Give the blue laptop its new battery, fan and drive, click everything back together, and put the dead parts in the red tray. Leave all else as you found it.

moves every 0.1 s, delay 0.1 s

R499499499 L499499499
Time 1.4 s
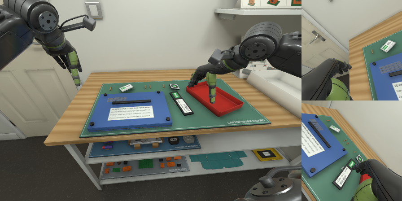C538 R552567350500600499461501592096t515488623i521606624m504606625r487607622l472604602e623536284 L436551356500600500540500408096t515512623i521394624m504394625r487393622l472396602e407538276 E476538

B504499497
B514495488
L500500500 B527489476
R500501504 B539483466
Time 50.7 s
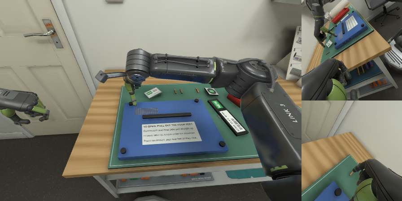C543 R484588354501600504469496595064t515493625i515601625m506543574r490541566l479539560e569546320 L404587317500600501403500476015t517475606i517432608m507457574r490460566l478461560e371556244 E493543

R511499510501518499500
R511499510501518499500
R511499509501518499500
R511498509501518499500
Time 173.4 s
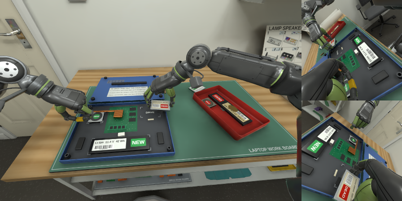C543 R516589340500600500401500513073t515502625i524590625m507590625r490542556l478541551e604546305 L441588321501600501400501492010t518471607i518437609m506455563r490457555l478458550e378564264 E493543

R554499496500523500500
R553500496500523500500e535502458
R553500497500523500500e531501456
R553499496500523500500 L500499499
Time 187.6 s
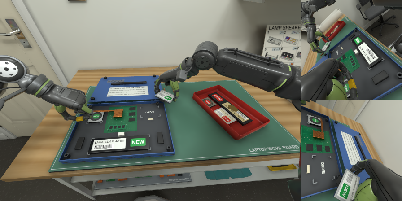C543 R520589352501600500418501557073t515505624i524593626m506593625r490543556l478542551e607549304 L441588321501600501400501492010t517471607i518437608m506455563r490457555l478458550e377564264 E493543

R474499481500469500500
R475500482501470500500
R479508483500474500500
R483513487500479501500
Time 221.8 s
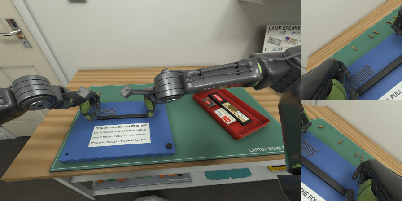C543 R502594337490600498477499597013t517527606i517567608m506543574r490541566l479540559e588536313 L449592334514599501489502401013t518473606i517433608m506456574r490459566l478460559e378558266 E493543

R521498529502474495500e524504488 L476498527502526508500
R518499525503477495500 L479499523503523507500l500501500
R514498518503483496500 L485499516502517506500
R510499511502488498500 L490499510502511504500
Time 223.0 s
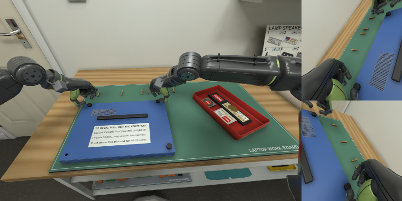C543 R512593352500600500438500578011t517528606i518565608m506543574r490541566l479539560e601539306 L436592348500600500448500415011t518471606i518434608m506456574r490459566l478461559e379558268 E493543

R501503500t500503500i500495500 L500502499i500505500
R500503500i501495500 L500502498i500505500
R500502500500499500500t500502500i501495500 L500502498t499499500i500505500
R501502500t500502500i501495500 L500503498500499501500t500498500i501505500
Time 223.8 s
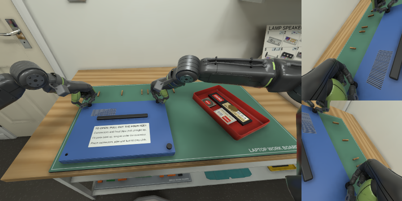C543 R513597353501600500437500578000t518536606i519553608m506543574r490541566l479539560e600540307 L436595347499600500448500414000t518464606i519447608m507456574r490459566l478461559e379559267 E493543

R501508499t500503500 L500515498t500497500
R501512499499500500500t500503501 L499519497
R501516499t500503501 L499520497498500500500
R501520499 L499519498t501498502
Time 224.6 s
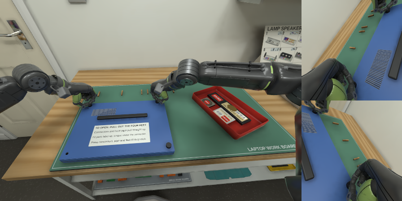C543 R512598354498600502437498578000t517540604i520551605m506543574r490541566l479539560e600543309 L436596348500600502449502414000t517460606i519449607m507456574r490459566l478461559e378561268 E493543

R501497500t502506497i501495498m500500497r500500497l501500498 L500485501t501492496i501507496m500500498r500500499l500499499
R501487500t502512493i502490494l501500497 Lt502487491i503513491m500500497r500500497l501500497
R500485499t502513492i502489493m500500497r500500497 Lt502484490i503514490m500500497l501499497
Ri502489493m500500497r500500497l501500497 Lm500500497r500500497
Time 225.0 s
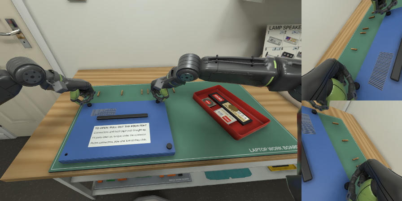C543 R513595353500600499437501578000t518540605i520551606m506543571r490541563l479539557e600540307 L436592347500600500449500414000t517459606i519450607m507456571r490459564l479461557e379558267 E493543

Rt502513492i502488493m500500497r500500497 Lm500500497r500500497l501499498
Rm500500497r500500497l500500498 Lm500500497l500500498
Rt502514492m500500497r500500497l500500498 Lt502486491i502512491m500500497r500500497l500500498
Ri502488492m500500497l500500498 Lt501491495i501507495m500500497l500500498
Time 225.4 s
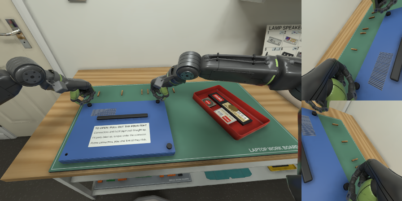C543 R513594352500600499437501578000t518540605i520550606m506543568r490540560l479539555e600539307 L436592347500600500448500414000t517459606i520450607m507456568r490460561l479460555e379558267 E493543

Rt502513493i502489493m500500497r500501497l500501498 Lt501497497i501503498m500500497r500499497l500499498
Rt501508495i501493496m500500497l500501498 L501499500t500500499i499500500m500500497l500499498
R501498500t500503498i500498499m500500497r499501497l500501498 Lm500499499l500499499
Rt500500499i499500500m500501498r499501499l500501499 Li499500499m500500501r500499501l500500501
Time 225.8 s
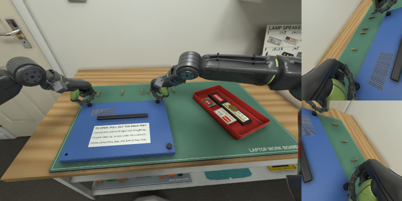C543 R513594352500600499437501578000t518541606i520551607m506544564r491541557l479540552e600539307 L436592347500600500448500414000t517460606i520449608m507456564r490459558l478459552e379558267 E493543

Ri500501500m500501501r499501501l500501500 Lm500500503
R500499499m500500503r500501503l500501502 Lr500500502l501501502
R500499498501499500500m500500504r500500503l501500503 Lm500500502
R501500492501496500500i500499500
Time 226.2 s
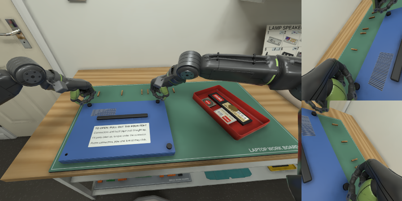C543 R513594353500600500437501578000t517540605i520552607m506544565r490542558l478541552e600539307 L436592347500600500449500414000t517460606i519448607m507456567r490458559l479460554e379558267 E493543

R503500485500491500500t501504498i500496498m500500502r500499502 Lr500500501
R504499475500485500500t501509495i501491495r500500501 Lm500500501
R505499467500480500500t502511494i502490494m500500498r500501498l500501498
R506499460500475500500t501506497i501495497m500500497r500501497l500500498
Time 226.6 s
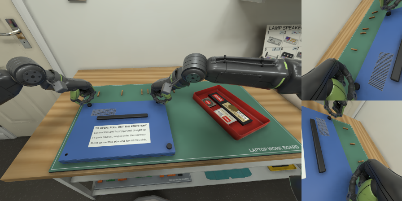C543 R514594344501600500424500566000t517540605i519551607m506544567r490542560l479541554e604540304 L436592347500600500448500414000t517460606i519448607m507456568r490459560l479460554e379558267 E493543

R507499455500472500500t501501500i501499500l500500498
R507499452500471500500m500501498l500500499e517505486
R507500451499470500500t500500499i500501500m500500501r500500501l500500501e513504488 Li500502499
R507500452499470500500i500500499m500500502r500500502e511506490 Lt500498499
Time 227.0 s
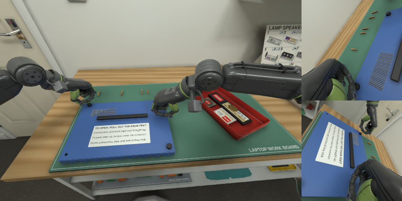C543 R516593325500600501404500529000t518540606i520551608m506545564r490542557l478541552e612543298 L436592347500600500448500414000t517460606i519448607m507456568r490459560l479460554e379558268 E493543

R507500453499471500500t500501499m500499503r500499502l501499502e510507492
R506499458499474500500t500504498i500497498m500500503r500499502l501499502e504505496
R505499465500479500500t501509495i501492495m500500501
R503500474500484500500t502510494i502490494m500501498r500501498l500501498
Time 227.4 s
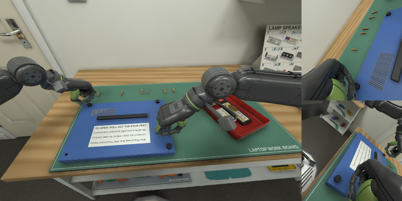C543 R519593306500600501401500488000t517540605i520552607m506544567r490541560l479540554e616545295 L436592347500600500448500414000t517460606i519448607m507456568r490459560l479460554e379558268 E493543

R503500483499490499500t501505497i501495497m500500497l500501498
R501499492499495500500t501500500i501499500m500500497l500501498
Rm500500498r500501498
R501500499m500500501r499500500l500500501
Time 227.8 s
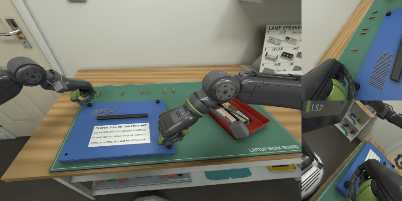C543 R519593300500600500403500475000t517540605i520552607m506544564r490542558l478541552e616546294 L436592347500600500448500414000t517460606i519448607m507456568r490459560l479460554e379558268 E493543

Rm500500503r500499502
R500500499t500501500l501499502
R498503498500500499500m500500502
R497508497500501499500r500500501
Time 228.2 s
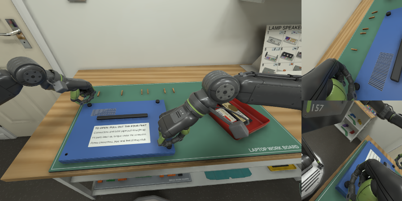C543 R519594300500600500403500475000t517539605i520552607m506544567r490541559l479540554e616546294 L436592347500600500448500414000t517460606i519448607m507456568r490459560l479460554e379558268 E493543

R498510497l500500501
R500510498t501502499m500500501
R501509499
R502511499t501507497i500494497r500500501
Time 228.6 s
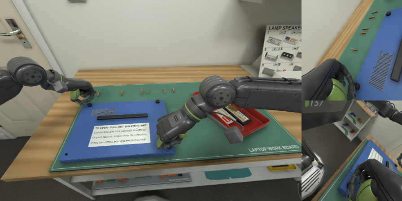C543 R518597299500600500403500476000t517540604i520551606m506544568r490542560l478540555e615548296 L436592347500600500448500414000t517460606i519448607m507456568r490459560l479460554e379558268 E493543

R502511500t502512495i501490495m500500499r500500499l500500499
R502509500t503515493i502487494m500500497r500501498l500501498
R502505501
R502500501m500500497r500501497l501501498
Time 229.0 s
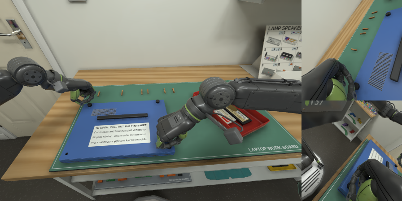C543 R518597299500600500403500476000t517540604i520551605m506544566r490542559l478541553e616548296 L436592347500600500448500414000t517460606i519448607m507456568r490459560l479460554e379558268 E493543

R502492501m500501498l500501498
R501485500m500501498e499489499
R500487499t503516491i503487491e500491499
hold
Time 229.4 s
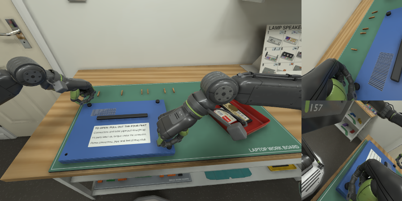C543 R519594299501600500403500476000t517540606i520550607m506545564r490543557l478542551e615546295 L436592347500600500448500414000t517460606i519448607m507456568r490459560l479460554e379558268 E493543

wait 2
Rt503515491i503487491
Rt503513491i503489491m500500499r499501499
Rt502509495i502493495m500501497r499501498l500501498
Rt501504497i501497498
R500497500t501502498i501499499 L500497499l500500501
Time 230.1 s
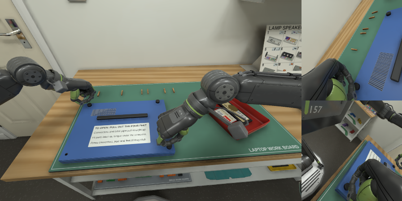C543 R518593299500600500403500476000t517541606i519551607m506546561r490543555l478543550e615545295 L436592347500600500448500414000t517460606i519448607m507456568r490459560l479460554e379558268 E493543

R500490500t501496499i500505500m500498503r500499502l501498502 L500492499t500505501i499495501m500500502r500500502l500500502
R501481500t500488502i498515501m500496508r500499505l501497506 L501484499t499515501i498484501
R504471502500504500500t500483501i498519501m500498511r500498507l501497507 L502476498t499519500i497478500l500500502
R507463508500510500500i498515500m500500507 L505469494t500516500i498482500m499500502r499500502
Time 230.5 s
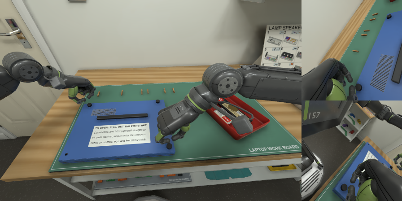C543 R519587300500600500403500477003t517533607i519561608m507543566r490542558l478540553e615544295 L436587347500600500449500414007t516469607i518438608m507456570r490459562l479460556e379557268 E493543

R514463520500519500500t500493499i499507499m500501506 L513467485t500509500m499500505l500500502
R520466529500527500500r500500502l500500502e514489480 L521468477500499500500i500497500r500500502
R523468533500532500500i500499500r500500502e514489479 L526472472499498500500t500501500r500500502
R522471533500532500500r500500502l501500502e509490484 L528475470i500501500l500500501
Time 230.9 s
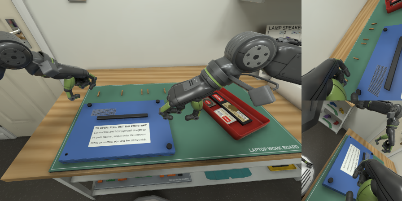C543 R525572310500600500400500510019t517523606i517571607m507543573r490541563l478539557e619539289 L443574340500600500450501414026t516481607i516425608m506456574r490459564l478460558e380552269 E493543

R520474531501529500500r500500502 L528477470500499500500r500501501l500501501
R517478526501525500500t500501500l501500501 L527477471500498500500r500501501
R512484518500518500500r500499501 L523480474l501501501
R507489511500511500500r500499501 L519484479
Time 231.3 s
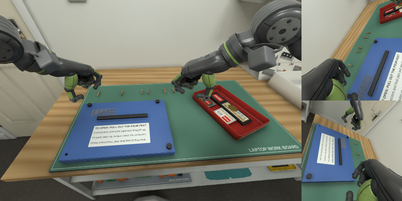C543 R534561323500600500413500549018t517524606i517570608m507544574r490541565l479539559e622535283 L455564327500600501452501412025t516481606i516425608m506456575r490460566l478461559e381546271 E493543

R503494505501505500500 L513488485
L508492490500499500500
L504496495
hold
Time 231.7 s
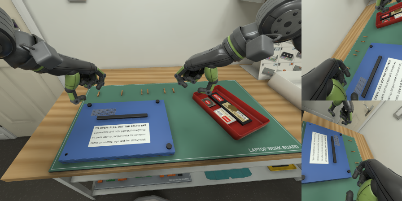C543 R535560325500600500417500555018t517524606i517570608m507544574r490540566l479539559e622534283 L460560322500600500453500412025t516481606i516425608m506456575r490460566l479461560e383542273 E493543

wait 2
L500500499
E503500
E517500
E543499
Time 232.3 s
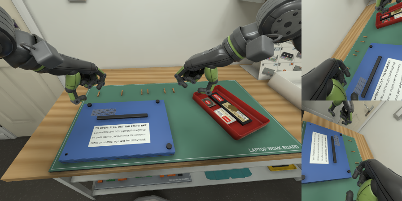C543 R535560325500600501417500555018t517524606i517570608m507544574r490540566l479539559e622534283 L460560322500600500452500412025t516481606i516425608m506456575r490460566l479461560e384542274 E493543

E574499
E605499
E630498
E646498
